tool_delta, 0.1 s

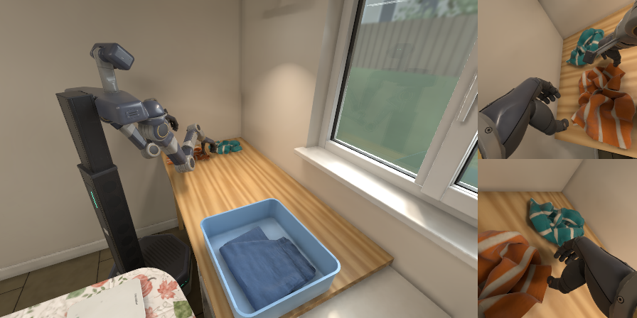R -223 692 1438, -1 100 -1, 68 1 73, 42, tips 15 18 124, 21 75 125, 4 76 125, -13 76 121, -28 78 109. L -471 539 1467, 0 100 0, -61 0 -79, 50, tips 15 -14 124, 21 -79 126, 4 -79 125, -12 -80 122, -28 -81 110. Base. Camera 1542, 0 46 89, 100 0 0

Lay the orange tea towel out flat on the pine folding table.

R503501512502500495501t500500500i500500500m500499500r500500500l500500500 L500500500500500500501t500500500i500500500m500500500r500500500l500500500 B500500500
